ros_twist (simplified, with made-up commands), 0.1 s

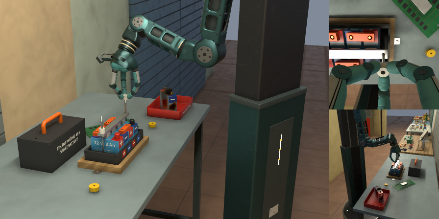R 348 182 966, 0 0 -100, 1 -100 0, 13, tips 0 -16 152, 12 7 151, -13 8 152. Base. Camera -842 1039 1450, 71 -62 -35, -66 -75 0

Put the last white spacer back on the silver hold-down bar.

twist: {linear: {x: 0.000, y: 0.000, z: -0.022}, angular: {x: 0.00, y: 0.00, z: 0.00}}
gripper: {position: 0.000}
thumb: {thumb_x: 0.000, thumb_y: 0.000, thumb_z: 0.000}
index: {index_x: 0.000, index_y: 0.000, index_z: 0.000}
middle: {middle_x: 0.000, middle_y: 0.000, middle_z: 0.000}
cmd_vel: {linear: {x: 0.000, y: 0.000}, angular: {z: 0.00}}
